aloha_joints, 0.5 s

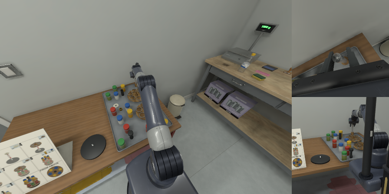R joints 13 72 28 -1 40 1, 849 -177 119, 63 -15 -76, -22 -97 0, 34. Torso joints 501. Base. Camera 15 117 708, 63 -31 -71, -45 -89 0
[0.219, 1.255, 0.486, -0.010, 0.699, 0.010, 0.31, 0.501, 0.000, 0.000, 0.000]

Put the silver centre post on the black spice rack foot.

[0.219, 1.256, 0.485, -0.010, 0.699, 0.010, 0.08, 0.501, 0.000, 0.000, 0.000]
